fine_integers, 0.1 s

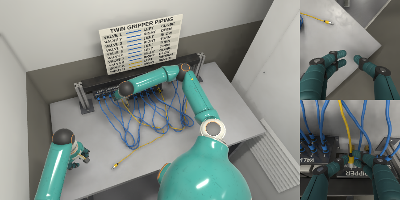R 604 -236 155, 45 -26 -86, 49 87 -1, 7, tips 0 -10 145, 12 12 147, -12 14 147. L 504 175 202, 1 0 -100, 0 100 0, 15, tips 0 17 146, 12 -16 146, -12 -15 147. Base. Camera 86 278 1128, 31 -49 -82, -83 -56 2
60390,-23568,15465,6522,25298,-2019,652,0,-1026,14529,1152,1236,14719,-1151,1436,14695,50383,17532,20161,-59,31344,74,1521,0,1668,14589,1152,-1595,14635,-1151,-1531,14669,0,0,0

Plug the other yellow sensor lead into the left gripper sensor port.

60469,-23819,14601,7327,26444,-1631,0,0,507,13767,1152,-91,14197,-1151,122,14152,50373,17538,20184,-61,31342,66,1523,0,1746,14566,1151,-1667,14650,-1152,-1520,14673,-1,11,-1
